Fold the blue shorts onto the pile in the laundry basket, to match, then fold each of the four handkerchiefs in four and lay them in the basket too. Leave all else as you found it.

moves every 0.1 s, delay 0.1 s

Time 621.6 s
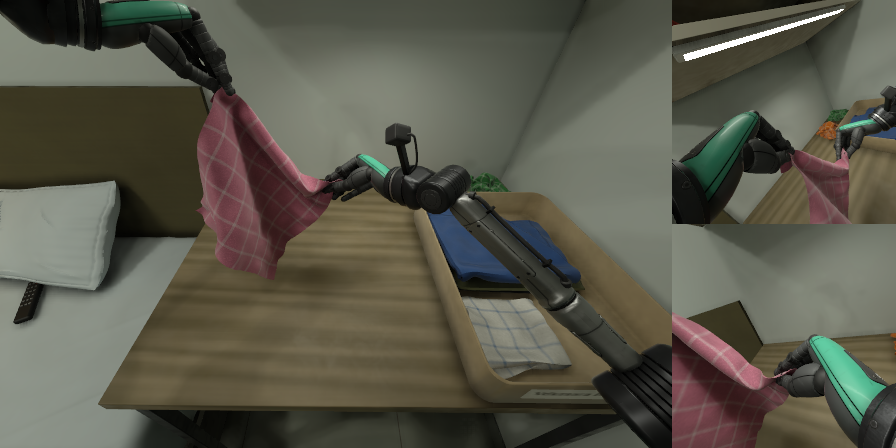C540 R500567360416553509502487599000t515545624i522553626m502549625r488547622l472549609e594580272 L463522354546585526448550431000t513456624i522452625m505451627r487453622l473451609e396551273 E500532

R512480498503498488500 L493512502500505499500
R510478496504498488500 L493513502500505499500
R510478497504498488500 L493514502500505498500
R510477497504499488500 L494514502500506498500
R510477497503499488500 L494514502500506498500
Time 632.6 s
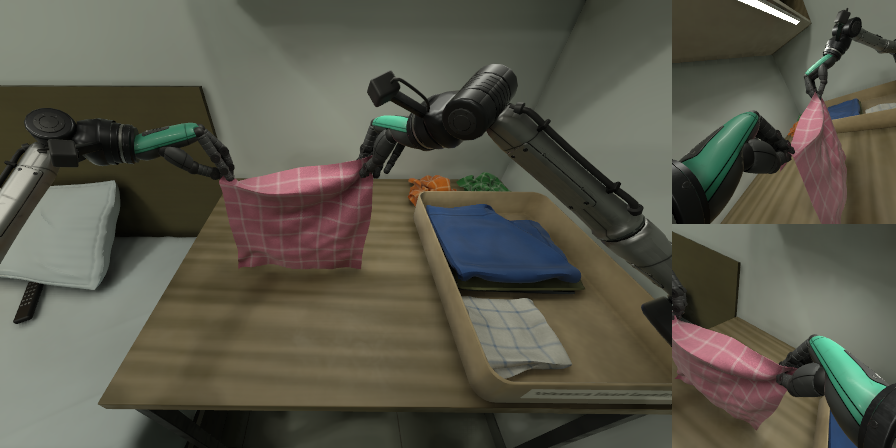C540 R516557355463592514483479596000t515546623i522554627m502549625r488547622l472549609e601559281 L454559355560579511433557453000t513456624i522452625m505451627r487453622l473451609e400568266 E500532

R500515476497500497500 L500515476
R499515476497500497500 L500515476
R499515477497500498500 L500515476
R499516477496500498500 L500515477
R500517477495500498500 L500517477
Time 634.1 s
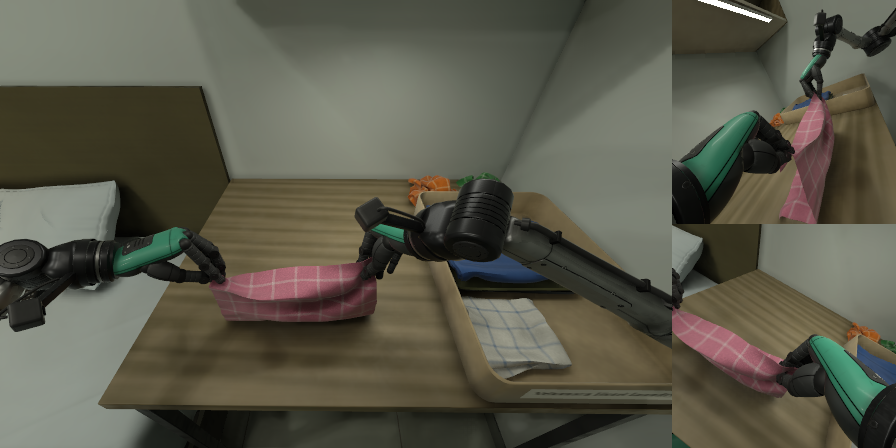C540 R516586320470595490483504598000t515547623i522554627m502549625r488547622l472549609e610567268 L454587319560579511433557453000t513456624i522452625m505451627r487453622l473451609e391578226 E500532

R500515484496500499500 L500515483
R500509490 L500509489
R500503496
hold
hold
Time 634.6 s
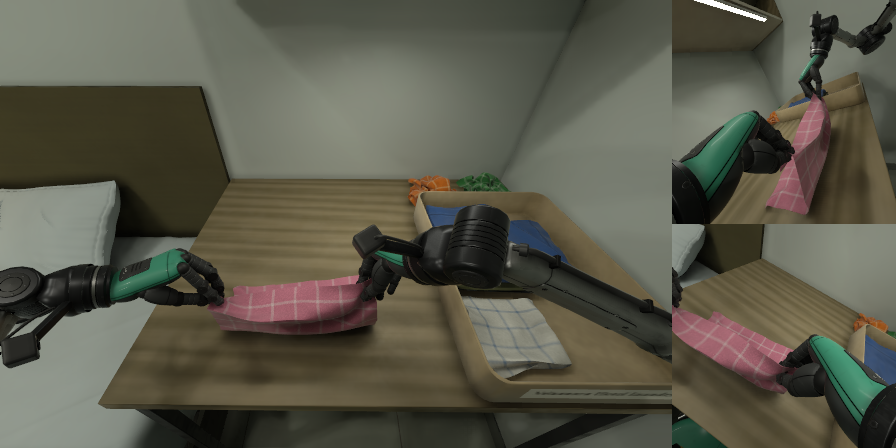C540 R516591314471595487483508598000t515547623i522554627m502549625r488547622l472549609e612568266 L454592314560579511433557453000t513456624i522452625m505451627r487453622l473451609e393580219 E500532

L500500500
R500500500
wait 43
R501505497499499500500 L501506492
R502511495 L502512483
R503514493499499500500 L503515479
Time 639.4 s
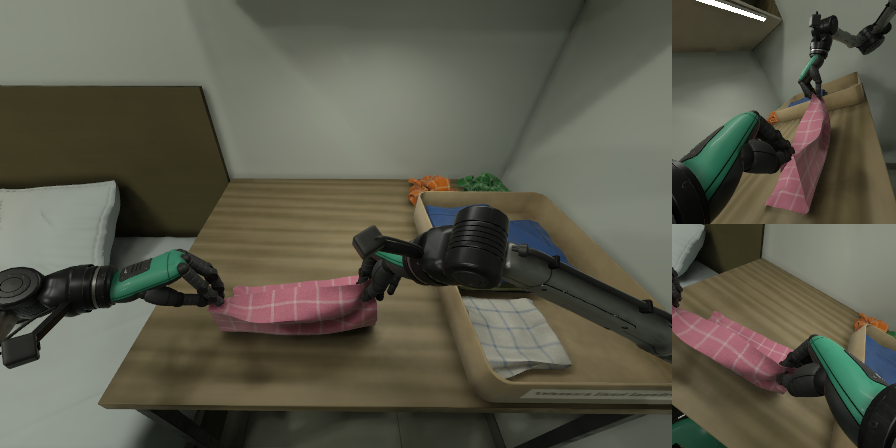C540 R516592314471595486482509598000t515547623i522554627m502549625r488547622l472549609e612568265 L454593313560579510433557453000t513456624i522452625m505451627r487453622l473451609e393580218 E500532

R503514492499498500500 L503514479e505500478
R503514493 L503514479e506499478
R503513495499498499500 L502514482e507501481
R500511503498498498500 L500511496e503502495
R498509513497498497500 L499507510e499503510
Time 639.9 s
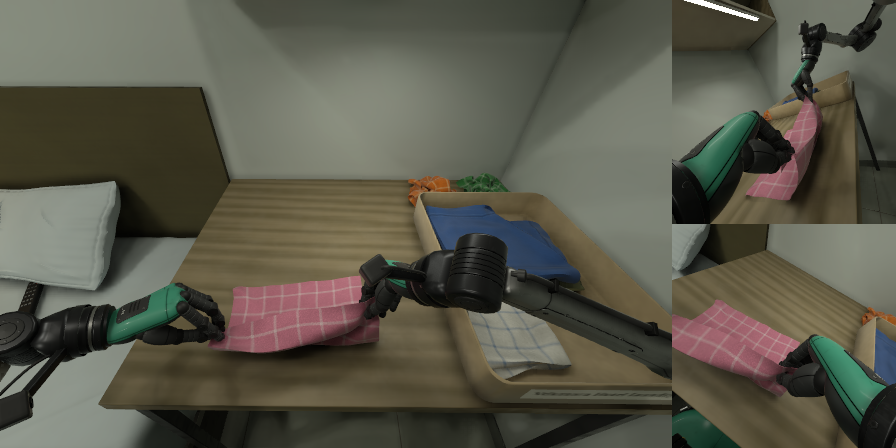C540 R518599311472595484479510597000t515547623i522554627m502549625r488547622l472549609e614569261 L456601302560579511433557453000t513456624i522452625m505451627r487453622l473451609e397581206 E500532

R497507519496497497500 L498505518e497503517
R497507520496497497500 L497505518e498504518
R497507519496498497500 L497506518e499504518
R497508520496499496500 L498507519e500504519
R497509520496500496500 L498507520
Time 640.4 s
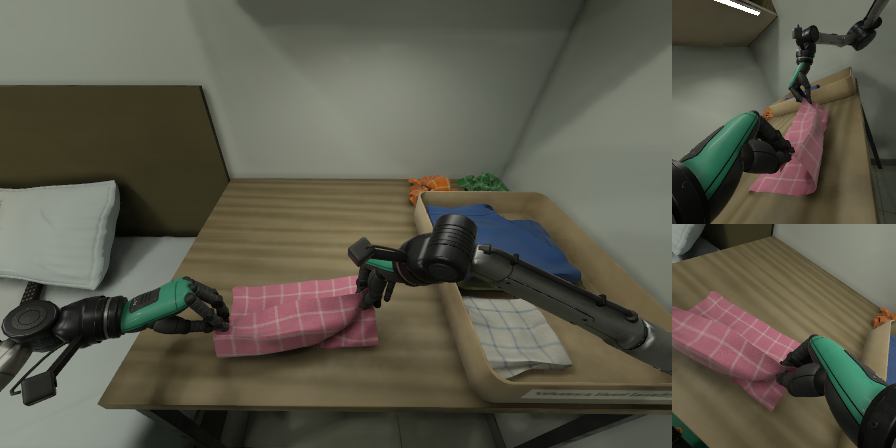C540 R517603319478595476476518595000t515547623i522554627m502549625r488547622l472549609e608571267 L455605310560579510433557453000t513456624i522452625m505451627r487453622l473451609e396583214 E500532

R497509521497500496500 L497508520
R497509521497499496500 L497508520
R497509520497499496500 L497508520
R497510518497500496500 L497509517
R498510516497501497500 L498509515
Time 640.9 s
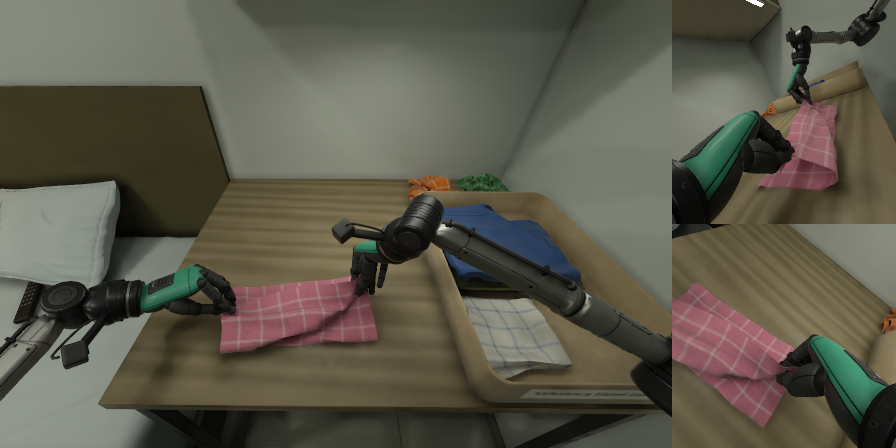C540 R515609329485594469476527593000t515547623i522554627m502549625r488547622l472549609e600572275 L453609320560579510433557453000t513456624i522452625m505451627r487453622l473451609e398586224 E500532

R498510514497502498500 L499508513
R499510514498502498500 L499508513
R498510514498501498500 L498509514
R498509513498501498500 L498508513
R499506508 L498505508
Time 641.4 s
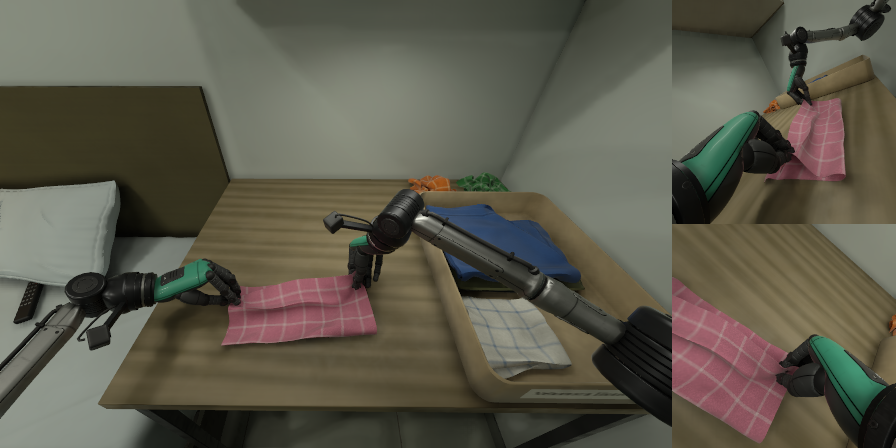C540 R514614337489593464479533592000t515547623i522554627m502549625r488547622l472549609e592572280 L452614328560579510433557453000t513456624i522452625m505451627r487453622l473451609e401588232 E500532

hold
hold
hold
hold
hold
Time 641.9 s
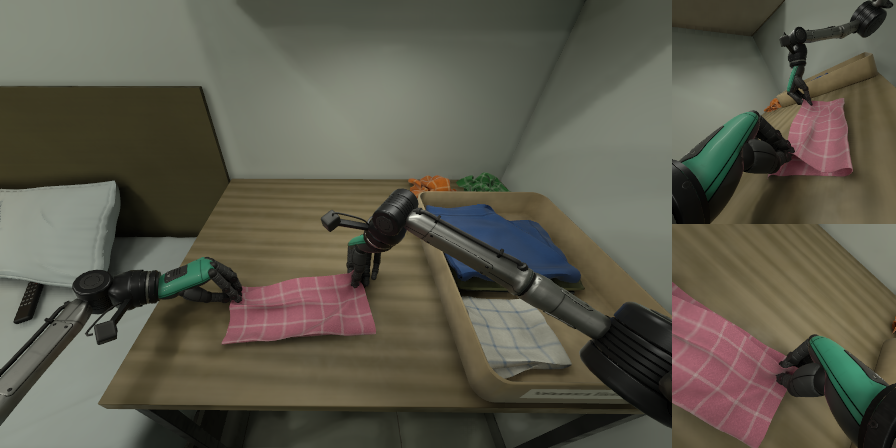C540 R514616339490593464480534592000t515547623i522554627m502549625r488547622l472549609e591572280 L452615330560579510433557453000t513456624i522452625m505451627r487453622l473451609e401589234 E500532

hold
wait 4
R499503503499499498500 L500501503
R499506506498499497500 L500502507
R498508507498499497500 L499503509
R499508507 L499503508
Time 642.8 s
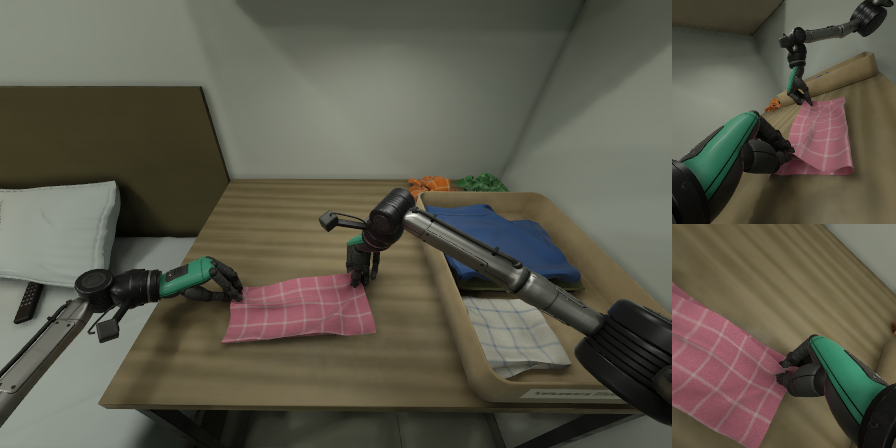C540 R514617341492592462480536591000t515547623i522554627m502549625r488547622l472549609e589572282 L452616332560579510433557453000t513456624i522452625m505451627r487453622l473451609e402589235 E500532

R499505504499500499500 L500502504
hold
L500499500
hold
hold
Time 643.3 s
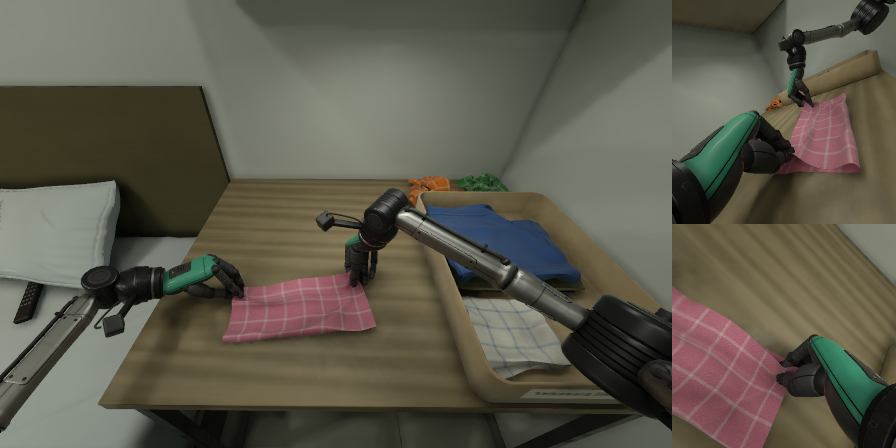C540 R513619342494592461481538591000t515547623i522554627m502549625r488547622l472549609e586572283 L452617334560579510433557453000t513456624i522452625m505451627r487453622l473451609e403589237 E500532

R501500502t505530482i497475489m502491495 Lt506466481i496520490m500512493
R501499503t503520490i497483493m502495497r499502500l500502501 L499499500t505477489i497513494m500507495r500499500l500499500
R500500503t501498499i499498498m502505500r500506500l500509501 Lt502498498i499499499m499497498r500492500l499494500
R500500503t501495501i501499499m502503501l500505500 L498499501t501502501i498496501m499498499r500495500l499495500
R500500503t500487502i502503499m502509501r500510500l500510500 Lt501509501i496491501m499493499r500492500l500492500
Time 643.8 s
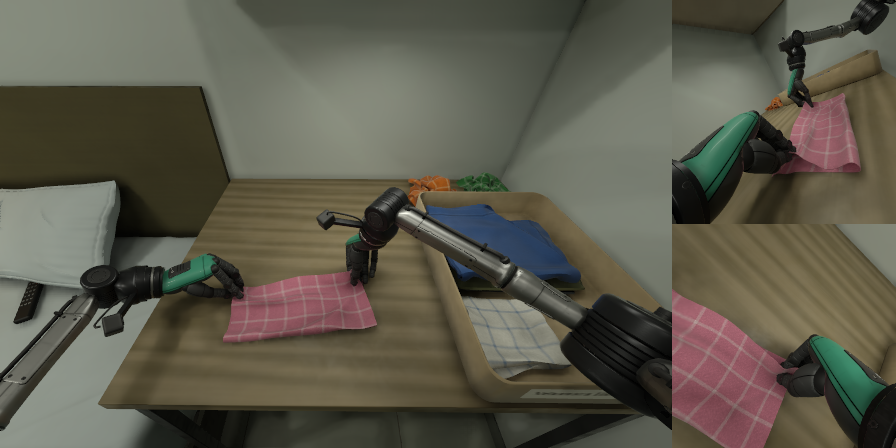C540 R513619343494592461481538591000t515547623i519555627m503550625r487549622l472552610e586572283 L451617334560579510433557453000t514456624i525452625m505449627r487451622l473449609e403589237 E500532

R500500504t499490502i501500498m501505500r500505500l500503500 L498499500t502507501i497494500m499496499r500497500l500497500
R499499506t500487501i500507498m501509500r500508500l500507500 L494498499t502511500i497490498m499491498r500493500l500494500
R499497508t500497500i500502500m500505501r500502500l500501500 L488497498t500502500i499497500m500499500r500498500l500498500
R499497509t500495500i499507501m500510501r500507500l500507500 L486497498t500505500i501495500m500495500r500494500l500493500
R500497510t500499500i500503501m500505500r500504500l500504500 L485497499i501497501r500495500
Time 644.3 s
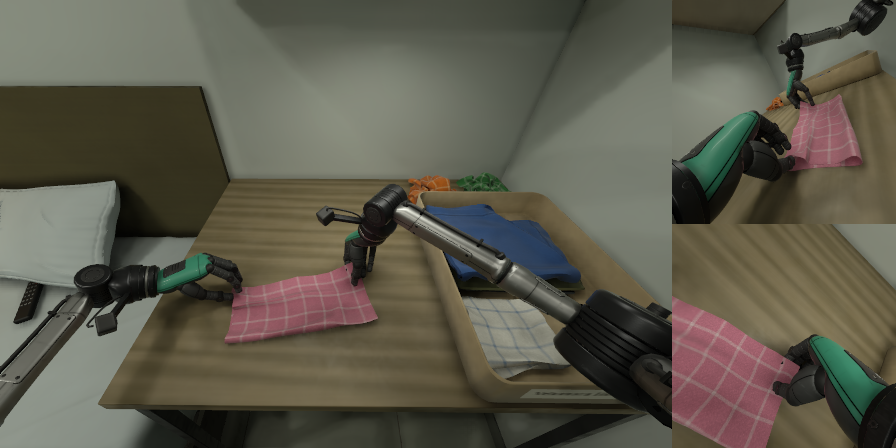C540 R513619346494592461481538591013t515532625i521560625m505560625r488560622l472561609e584571284 L448616334560579510433557453011t515466624i520440625m504440625r487442622l472441609e402588237 E500532

R499497510t500494500i500507500m500507500r500508500l500508500 L485497499t500506500i501494500m500493500r500492500l500492500
R499495509501499500500t500499500i500502500m499501500r500502500l500502500 L486496498t500502500i500498500m500498500r500498500l500498500
R500489503503494500500t500494500i500506500m499504500r500506500l500506500 L487490497499500502500t500505500i500496500m500496500r500496500l500496500
R500482498506489501500t500498500i500502500m499500500r500501500l500502500e511492500 L488484497497500504500t500502500i500498500m500498500r500499500l500498500e487487499
R500478495507486501500t500493500i500507500m500506500r500507500l500507500 L490481497497500505500t500504500i500496500m500496500r500496500l500496500e485484500
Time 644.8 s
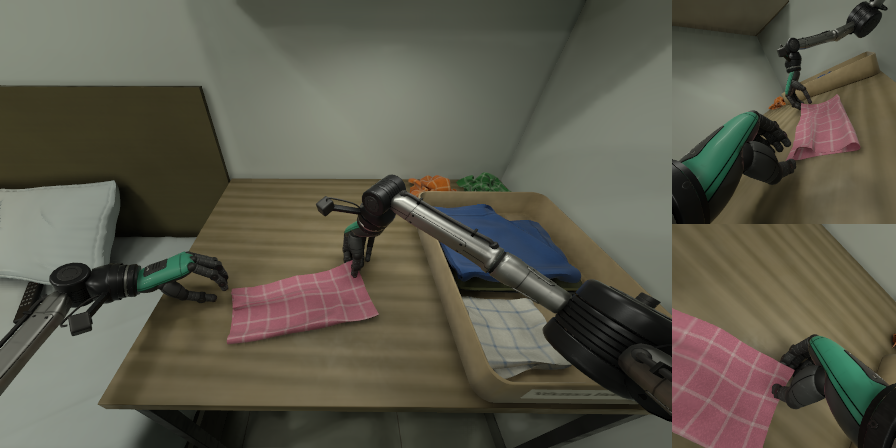C540 R513616350495592462478536590023t515528625i521566625m504567625r488566622l472568610e582569286 L441613333559580510432556452019t515470624i521436625m504436625r487435621l472434609e399586236 E500532

R500477494507486501500t500499500i500501500m500501500r500501500l500501500 L490481497497500505500t500502500i500498500m500498500r500498500
R500477495507486502500t500494500i500506500m501506500r500506500l500506500 L489482497496500504500t500503500i500498500m500497500r500497500l500497500
R500477495507486502500t500498500i500501500m500501500r500501500l500501500 L488481497496500504500i500498500
R500478495507486501500t500493500i500507500m500506500r500507500l500506500 L489481497497500505500t500502500i500498500m500498500r500498500l500498500
R501479495507487501500t500494500m500505500l500505500 L490482497497500505500t500502500
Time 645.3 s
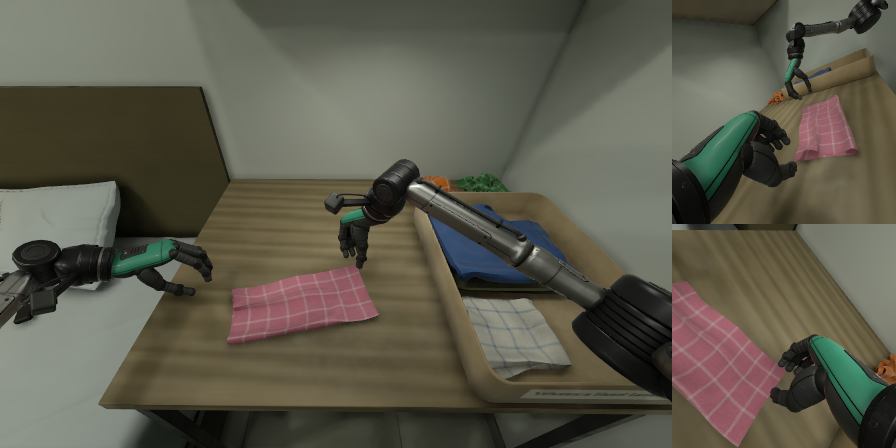C540 R513604348501597474454523586036t515522625i521572626m504573625r488573622l472575610e589566285 L435604331552585505428547449028t515475624i521432625m504431625r487431622l472429609e393579236 E500532

R500486497504492501500 L494488498
hold
hold
hold
R495501497501494501500t500499500i500501500m500501500r500501500l500501500
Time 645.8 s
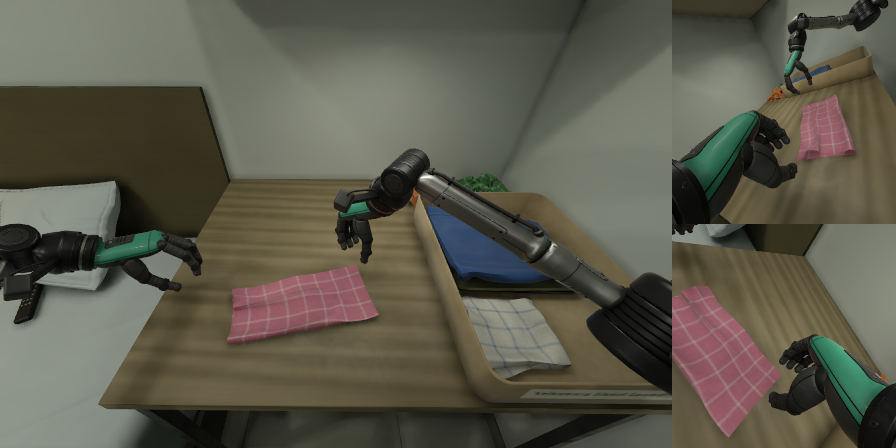C540 R513599347503598481444517581046t515516625i521577626m504577626r488578622l472580610e591564285 L432599330549587502426543448031t515476624i521430625m504430625r487430622l472428609e390575236 E500532

R490501494502487502500i500502500r500502500l500502500
R488501492503485502500t500498500m500502500
R488501492503485502500i500502500r500502500
R488502492503485502500t500498500i500502500m500502500r500502500l500502500
R489502493503485502500t500498500m500502500
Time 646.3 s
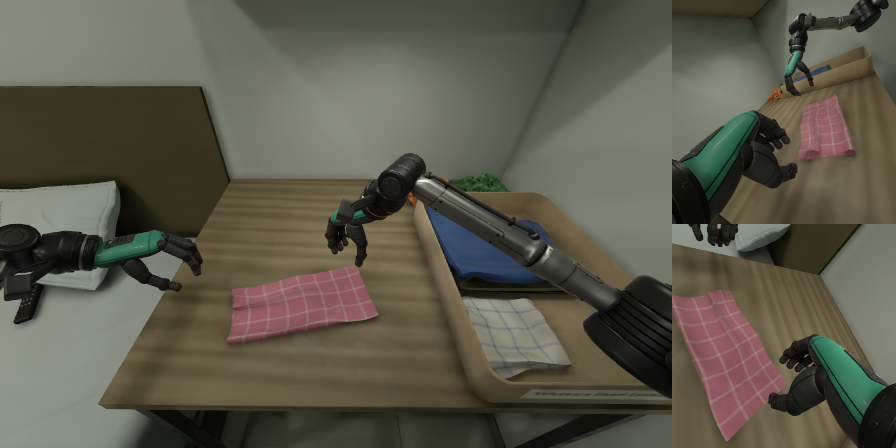C540 R509599345504599485428513569050t515515625i521579626m504579626r488580622l472582610e591566285 L432599330549587502426543448031t515476624i521430625m504430625r487430622l472428609e390575236 E500532

R489502493503485502500t500498500i500502500m500502500r500502500l500502500
R488502492502486502500t500498500m500502500r500502500l500502500
R488501492502486502500t500498500i500502500m500502500
R488501492503485502500t500497500i500502500m500502500r500502500l500502500
R488501493503485502500
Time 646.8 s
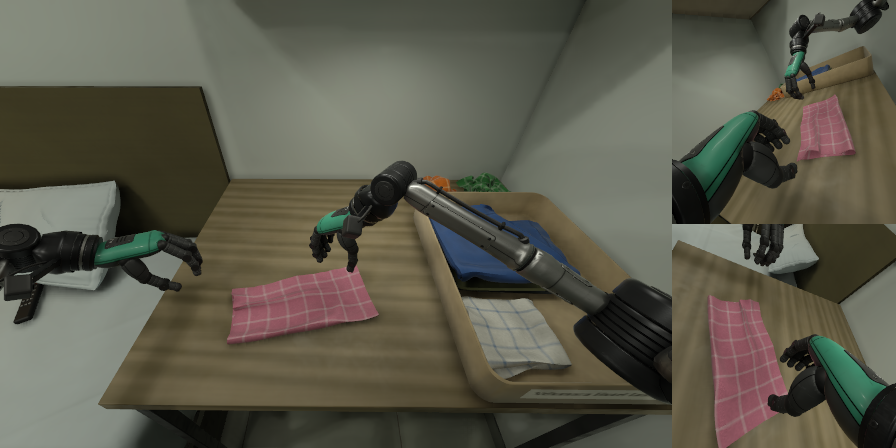C540 R502601341503600491412507547055t514512625i521582626m504582626r488582622l472585610e589567285 L432599330549587502426543448031t515476624i521430625m504430625r487430622l472428609e390575236 E500532

R488502493503485502500i500502500m500502500r500502500l500502500
R488502493503485502500
R489502493503486502500t501498500i500502500m500502500r500502500l500501500
R489501493502486502500
R488502492502485502500
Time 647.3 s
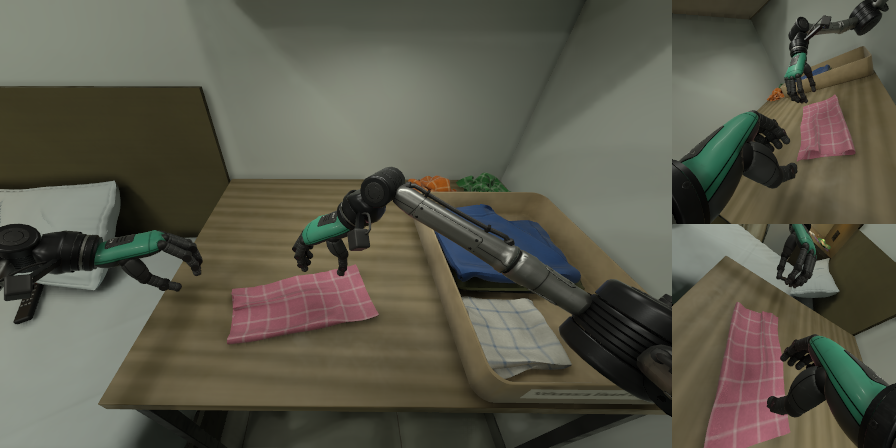C540 R496602337502600498402502522060t515510625i521584626m504584625r487585622l472588610e585568285 L432599330549587502426543448031t515476624i521430625m504430625r487430622l472428609e390575236 E500532

R488508492502485502500
R488514492501486501500
R488517493500486500500
R488518493499486500500
R488518492499486501500
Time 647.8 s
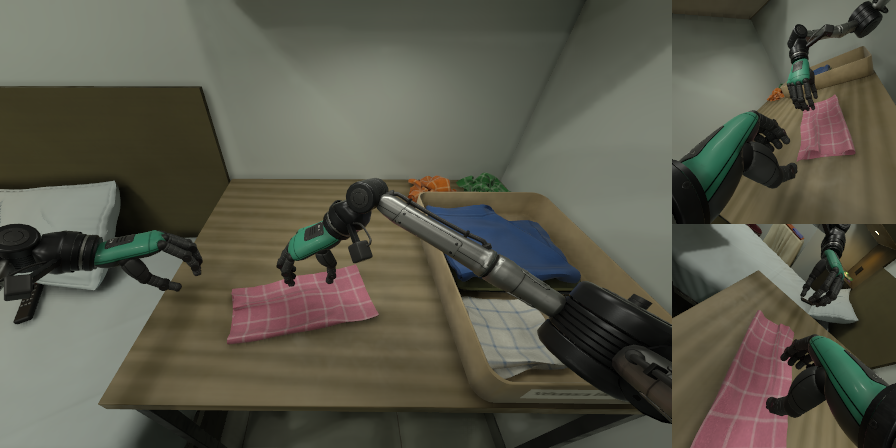C540 R490607334500600500400500495062t515508625i521585626m504585625r487586622l472588610e579570286 L432599330549587502426543448031t515476624i521430625m504430625r487430622l472428609e390575236 E500532

R488517492500487501500
R492510495501492500500
R497503498500497500500
Re502497502
hold
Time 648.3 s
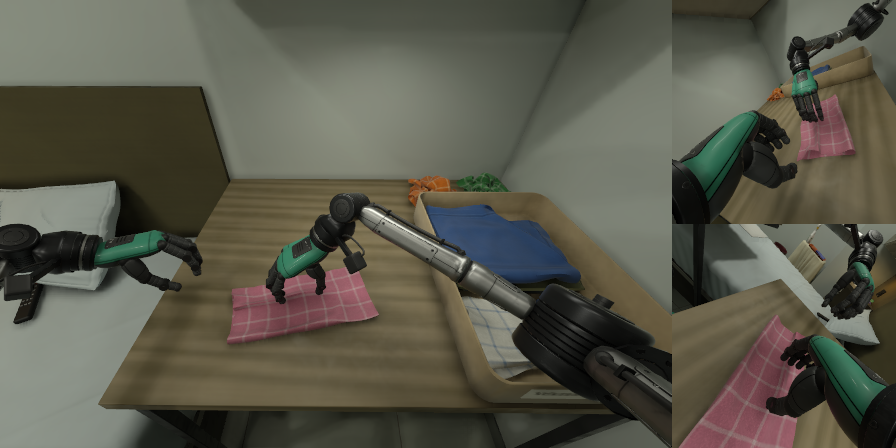C540 R485613331499600500403499477062t515508625i521585626m504585625r487586622l472588610e573572287 L432599330549587502426543448031t515476624i521430625m504430625r487430622l472428609e390575236 E500532

hold
R501504501
R502509501
R502511501
R502511502
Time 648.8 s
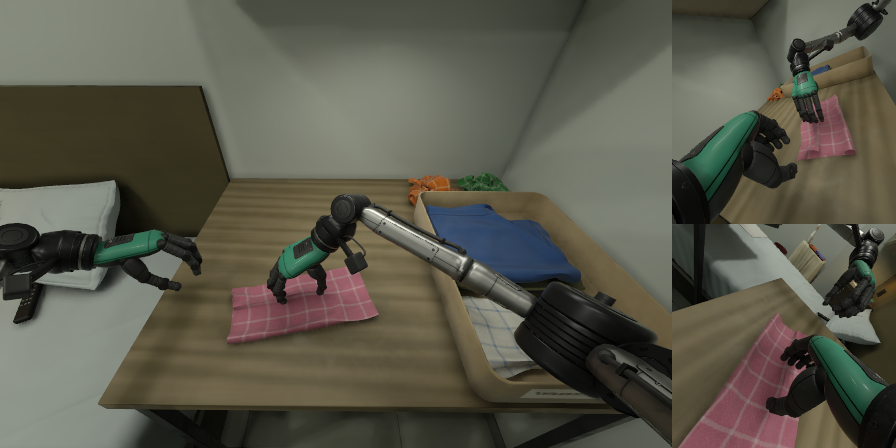C540 R485615331499600500403499477062t515508625i521585626m504585625r487586622l472588610e574572287 L432599330549587502426543448031t515476624i521430625m504430625r487430622l472428609e390575236 E500532

R502509501
R501507500
R501506500
R500505500
R500503500
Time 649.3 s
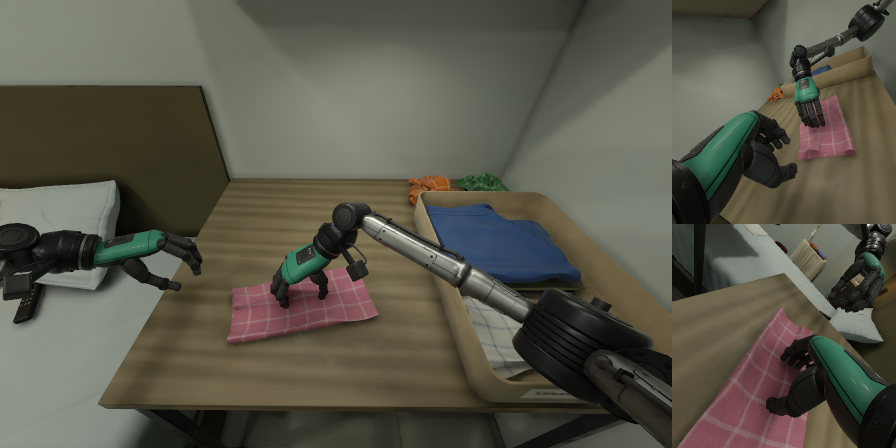C540 R486620331499600500403499477062t515508625i521585626m504585625r487586622l472588610e573573286 L432599330549587502426543448031t515476624i521430625m504430625r487430622l472428609e390575236 E500532

hold
Rm500501500
Rt499501500
Rt499503500i500498500m500499500r500498500l500499500
Rt500507500i499497500m500498500r500494500l500494500
Rt500515499i499493500m500496500
Rt501521497i499490499m500494499
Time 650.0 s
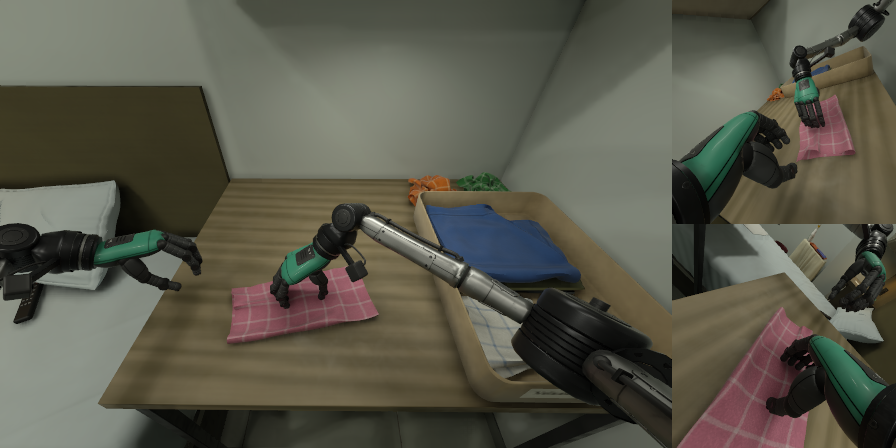C540 R486620332499600500403499477060t515509625i521583626m504584625r487582622l472584610e573573286 L432599330549587503426543448031t515476624i521430625m504430625r487430622l472428609e390575236 E500532

Rt501522497i500489499m500493499r500496500l500497499
Rt501514498i500491499m500492499r500493500l500494500
Rt500503500m500493500r500492500l500492500
Rt499497501m500495500r500492500l500492500
Rt499495501i500498500r500496500l500496500
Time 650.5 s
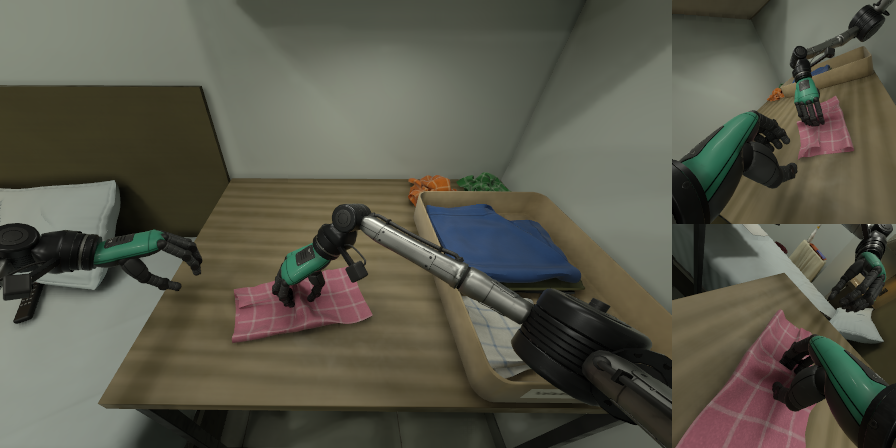C540 R486620331499600500403498477028t516530622i520572625m504574624r487573622l472575609e573573286 L432599330549587503426543448031t515476624i521430625m504430625r487430622l472428609e390575236 E500532

Rt499492502i500502501m500502501r500502500l500502500
Rt499487502i501507501m500506501r500508500l500508500
Rt500487502i501508501m500507501r500509500l500509500
R501503500t500487501i501508500m500506500r500507500
Rt500488500i500505500
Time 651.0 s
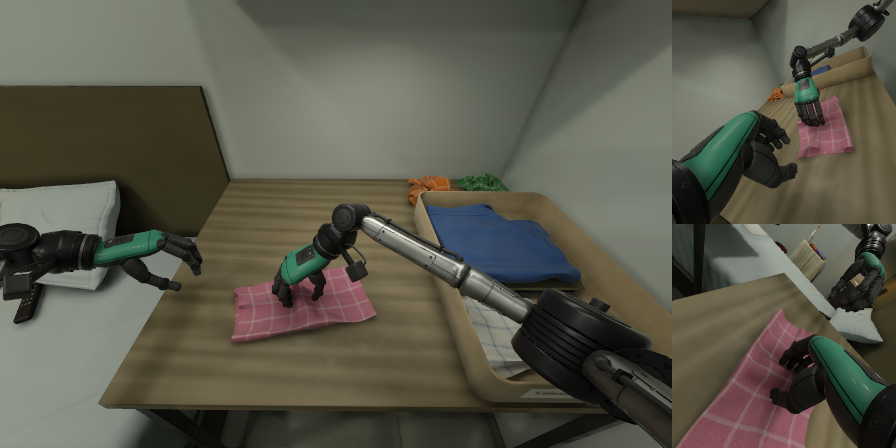C540 R486620331499600500403499477043t515521624i521578626m504578625r487578622l472580609e573573286 L432599330549587503426543448031t515476624i521430625m504430625r487430622l472428609e390575236 E500532

Rt500489500i500503500m500502500
Rt500490500i499500500m500500501
Rt500501500i500499500r500496500l500496500
Rt500511500i500496500m500499500r500495500
Rt501521497i500492499m500496499
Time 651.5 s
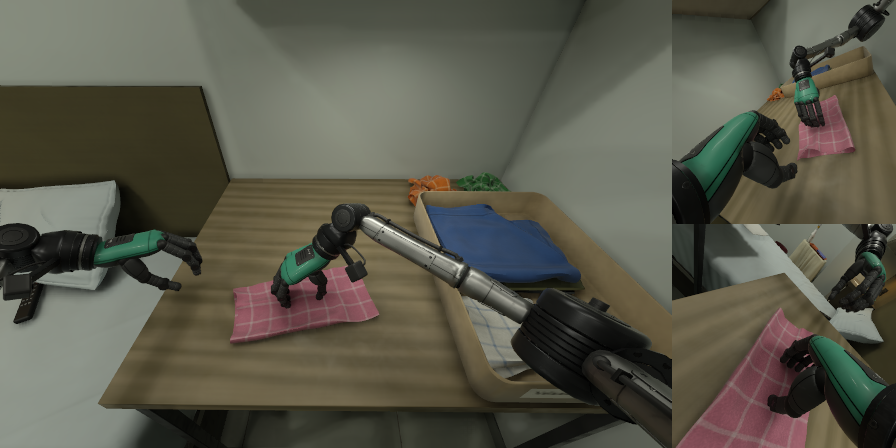C540 R485620331499600500403499477053t515512624i521580625m504580625r487579622l472580609e573573286 L432599330549587503426543448031t515476624i521430625m504430625r487430622l472428609e390575236 E500532

Rt502527495i500488499m500494499
Rt502527493i499487498m500492499r500497500l500497500
Rt501513497i500491499m500494500r500495500l500495500
Rt500502500m500496500r500495500l500494500
Rt499493503i500500501m500499500r500497500l500497500
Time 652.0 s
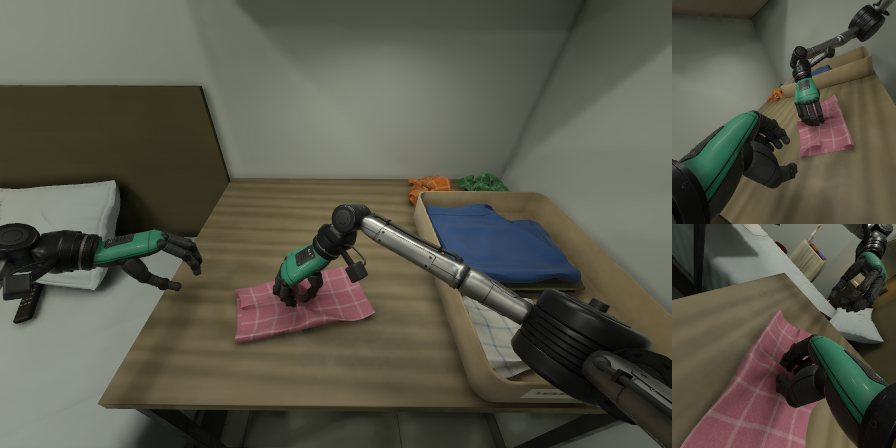C540 R486620331499600500403498477012t517542619i521567624m504572624r487572622l472574609e573573286 L432599330549587503426543448031t515476624i521430625m504430625r487430622l472428609e390575236 E500532

Rt499484505i500505501m500501501r500501500l500501500 L500500500
Rt499481504i500507501m500503501r500504500l500504500
Rt499484503i500508501
Rt499488502i500507501
Rt499489501m500502501
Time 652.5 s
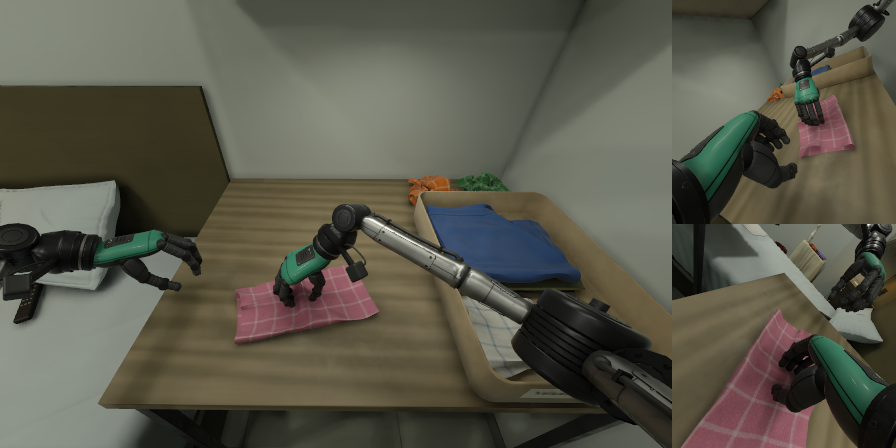C540 R486620331499600500403498477032t515526623i521573625m504573625r487574622l472576609e573573286 L432599330549587503426543448031t515476624i521430625m504430625r487430622l472428609e390575236 E500532

Rt499490501
Rt500495501i500498500m500498500r500498500l500498500
Rt500504500m500499500r500495500l500495500
Rt501512498i500495499m500498499
Rt501518496i500492498m500497499
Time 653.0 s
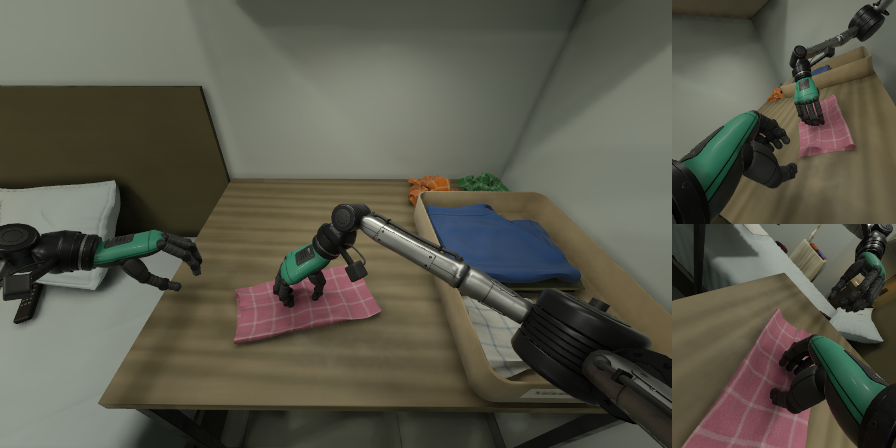C540 R486620332499600500403499477036t515522624i521573625m504573625r487571622l472573609e573573286 L432599330549587503426543448031t515476624i521430625m504430625r487430622l472428609e390575236 E500532

Rt502519495i500491498m500496499r500498500
Rt502516495i500491498m500495499r500498500l500498500
Rt501507499r500497500l500497500
Rt500504500i500496500m500496500r500497500l500497500
Rt499500501i500498500r500497500l500497500
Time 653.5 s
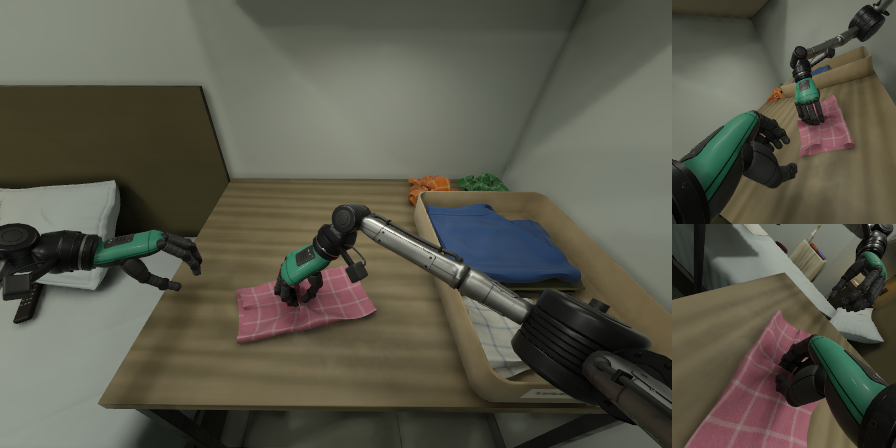C540 R486620331499600500403499477008t517542620i521564623m504568623r488567622l473569609e573573286 L432599330549587503426543448031t515476624i521430625m504430625r487430622l472428609e390575236 E500532

Rt500503499i500496500m500497500r500497500l500497500
Rt500501500m500497500r500497500l500497500
Rt500505498i500494499m500497500l500497500
Rm500497500r500498500
Rt501513495i500491498m500495499r500498500l500498500
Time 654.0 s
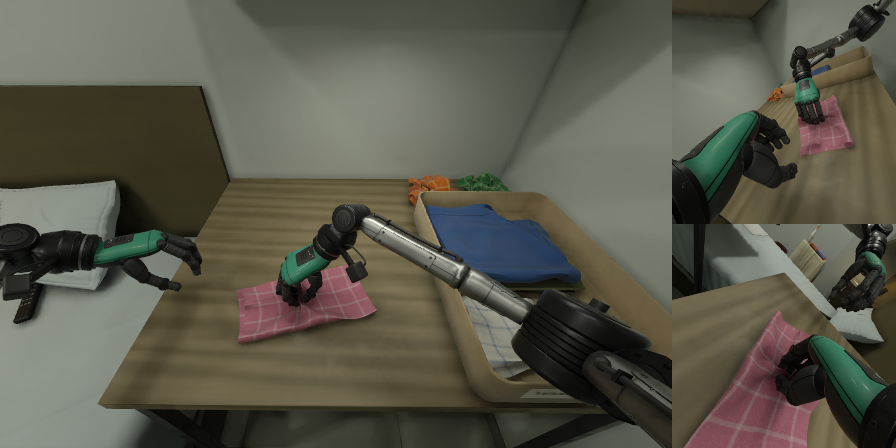C540 R486620331499600500403499477005t516543620i521561624m504564624r488563622l473565609e573573286 L432599330549587503426543448031t515476624i521430625m504430625r487430622l472428609e390575236 E500532

hold
Rt503519491i499488496m500494498r500498500l500498500
Rt504517492i499488496r500497500l500497500
Rt504520490i499486495m501493498
hold
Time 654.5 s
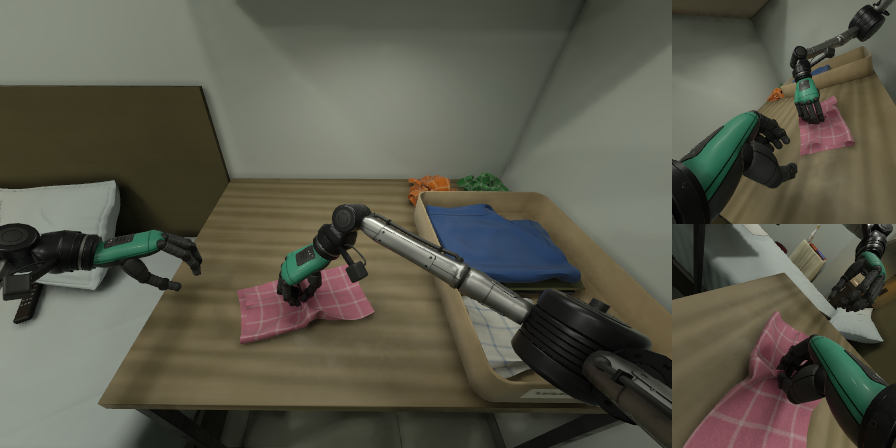C540 R486620331499600500403499477000t514546620i521560624m504562624r488560622l473562609e573573286 L432599330549587503426543448031t515476624i521430625m504430625r487430622l472428609e390575236 E500532

Rt505522488i499484494m501491497r500498500l500499500
Rl500498500
Rt505523488i499483494m500490497
hold
Rt505523487m500490496r500499500
Rt504524487i498482493m500489496r500498500l500499500
hold
Rl500499500
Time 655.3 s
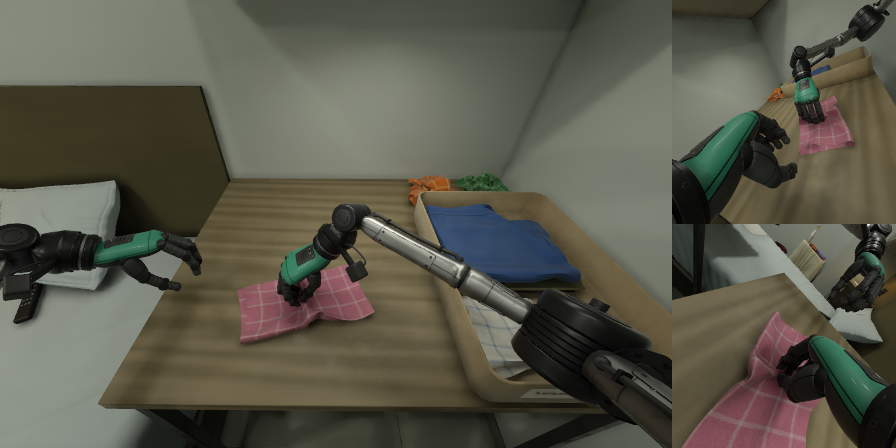C540 R486620332498600500403498477000t515546620i522560625m504561625r488557622l473559609e573573286 L432599330549587503426543448031t515476624i521430625m504430625r487430622l472428609e390575236 E500532

Rt505525486i498481492r500499499l500499500
hold
Rr500499500
hold
hold
R501498500
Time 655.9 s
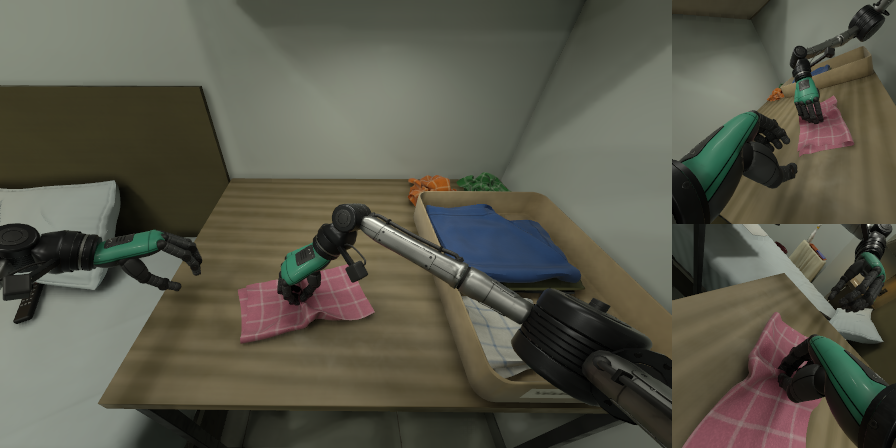C540 R486620331498600500403498477000t513546621i518560625m503561625r487555622l473557609e573573286 L432599330549587503426543448031t515476624i521430625m504430625r487430622l472428609e390575236 E500532

R502492500
R501488500
R500485500m501489495
R500481500
R500476500
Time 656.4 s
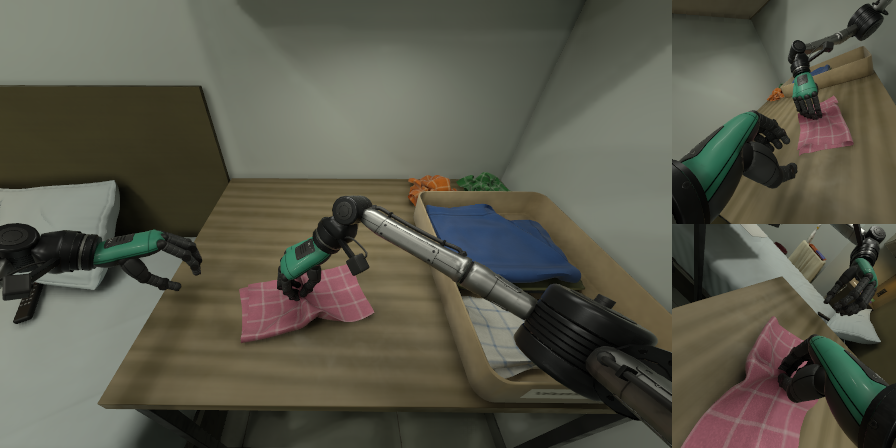C540 R486615331499600500403499477000t513546621i518560625m504560625r487555622l473557609e574572287 L432599330549587502426543448031t515476624i521430625m504430625r487430622l472428609e390575236 E500532

R500474500
R499474500
R500474500
R500474500
R500474500
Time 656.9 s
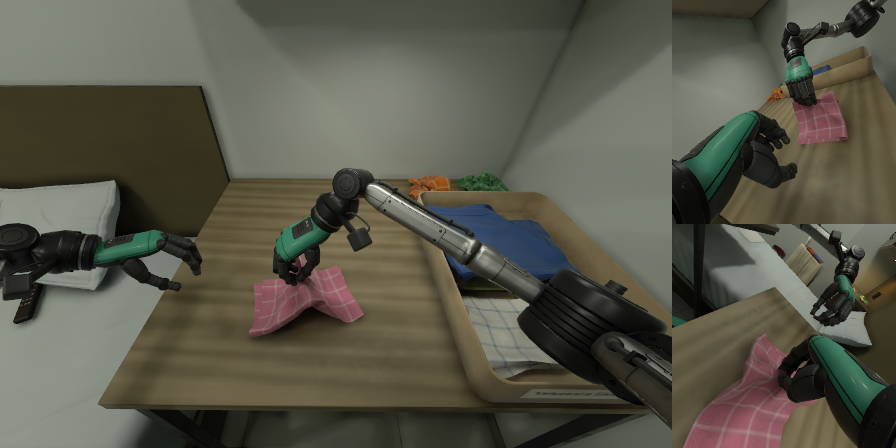C540 R486601331499600500403499477000t513546621i518560625m504560625r487555622l473557609e575568289 L432599330549587502426543448031t515476624i521430625m504430625r487430622l472428609e390575236 E500532

R499475500
R500475500e501487505
R500475500
R500475500
R500475500
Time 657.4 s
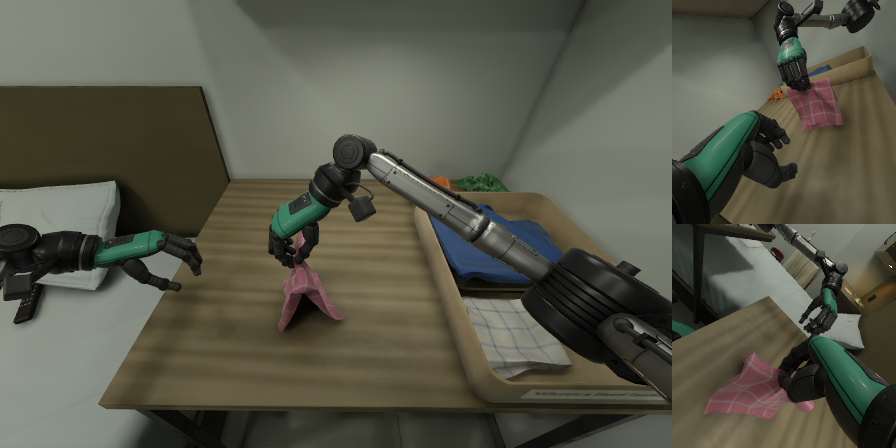C540 R486588331499600500403499477000t513546621i518560625m504560625r487555622l473557609e575562292 L432599330549587502426543448031t515476624i521430625m504430625r487430622l472428609e390575236 E500532

R500475500
R500477500
R500485500
hold
R500499500
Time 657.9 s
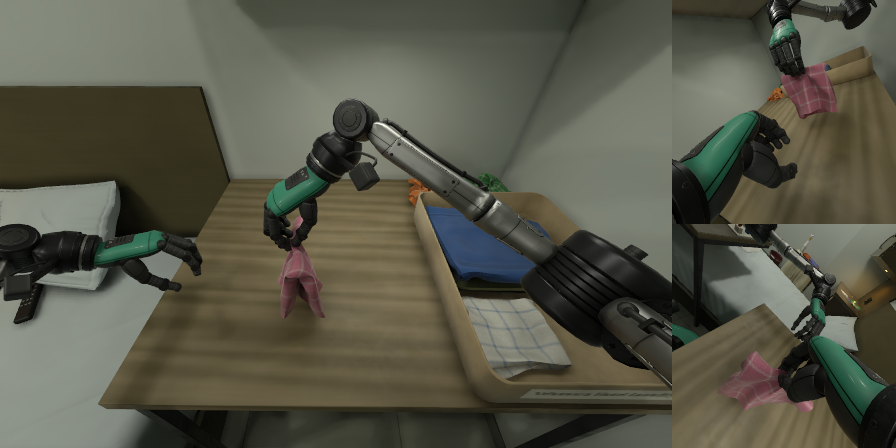C540 R486578331499600500403499477000t513546621i518560625m504560625r487555622l473557609e573557294 L432599330549587503426543448031t515476624i521430625m504430625r487430622l472428609e390575236 E500532

hold
hold
hold
hold
hold
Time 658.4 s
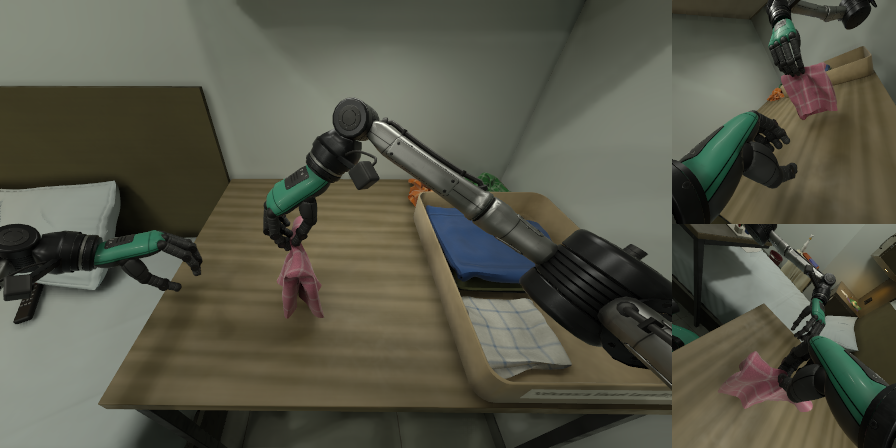C540 R486578331499600500403499477000t513546621i518560625m504560625r487555622l473557609e573557294 L432599330549587502426543448031t515476624i521430625m504430625r487430622l472428609e390575236 E500532

hold
hold
hold
hold
hold
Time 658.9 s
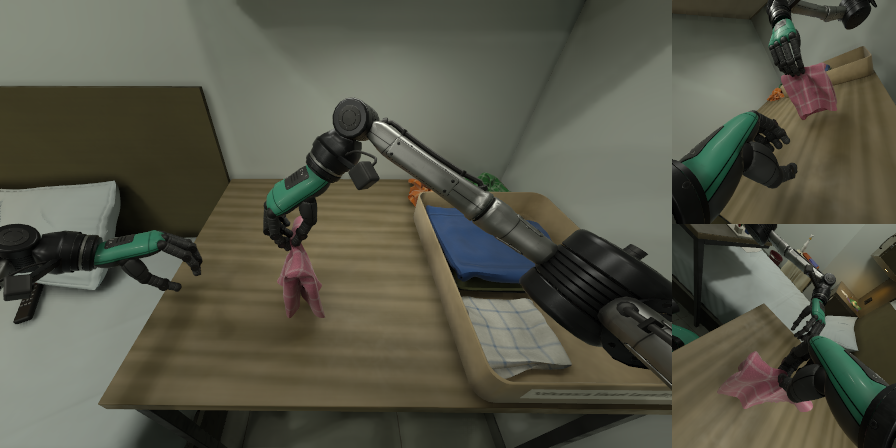C540 R486578331499600500403499477000t513546621i518560625m504560625r487555622l473557609e573557294 L432599330549587502426543448031t515476624i521430625m504430625r487430622l472428609e390575236 E500532

hold
hold
hold
hold
hold
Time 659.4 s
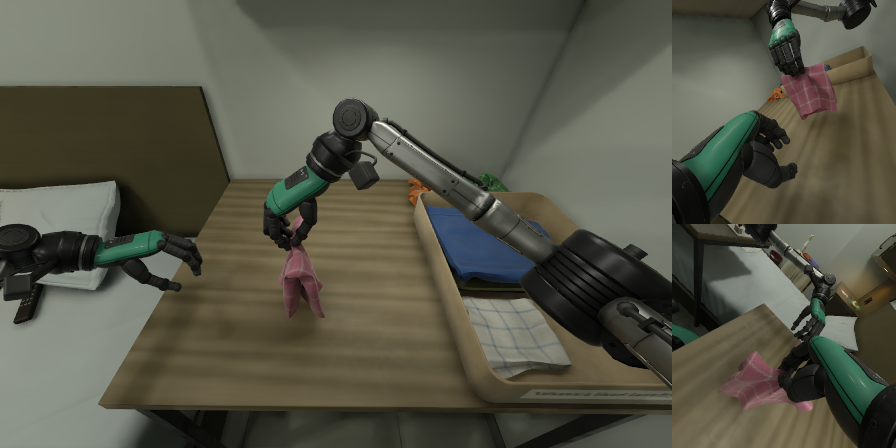C540 R486578331499600500403499477000t513546621i518560625m504560625r487555622l473557609e573557294 L432599330549587502426543448031t515476624i521430625m504430625r487430622l472428609e390575236 E500532

hold
hold
hold
hold
R511495502500506500500
R522490504500511500500
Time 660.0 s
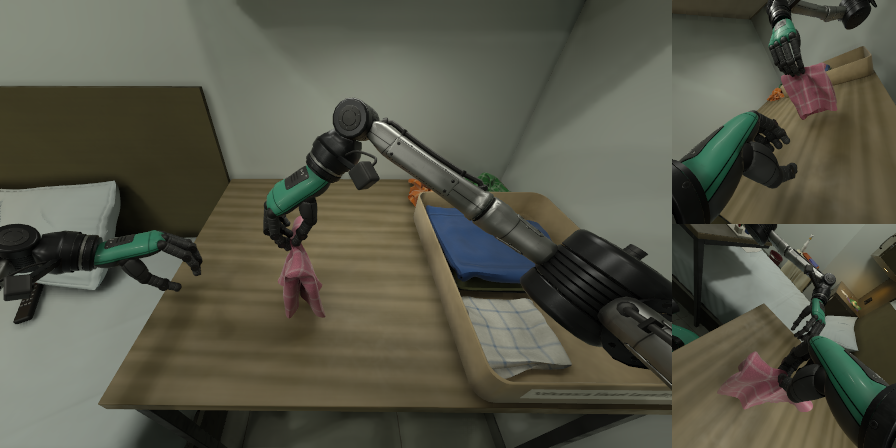C540 R486578331499600500402499478000t513546621i518560625m504560625r487555622l473557609e573557294 L432599330549587502426543448031t515476624i521430625m504430625r487430622l472428609e390575236 E500532

R528487505500513500500
R528487506500513500500
R527488506500513499500
R526488506500513499500
R526488505500513500500
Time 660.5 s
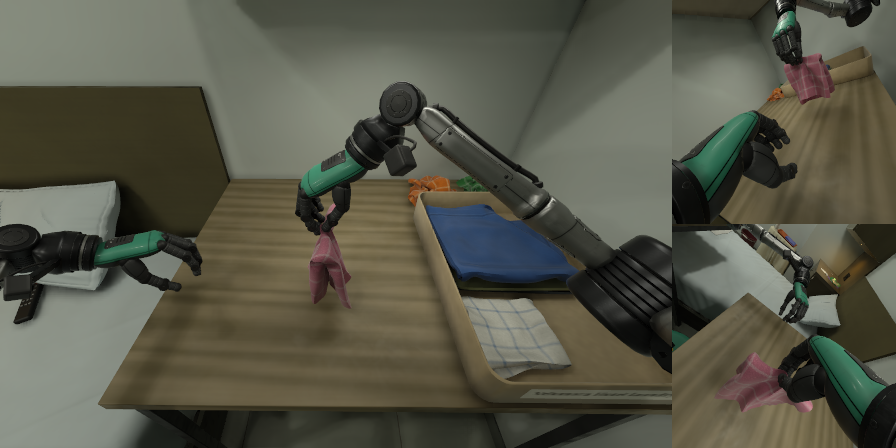C540 R500571335500600500400500502000t513546621i518560625m504560625r487555622l473557609e585556291 L432599330549587502426543448031t515476624i521430625m504430625r487430622l472428609e390575236 E500532

R527487506500514500500e522493492
R527488506500514499500e521492492
R527488506500513499500e519493492
R529492506500513499500e520496489
R532495508500514500500
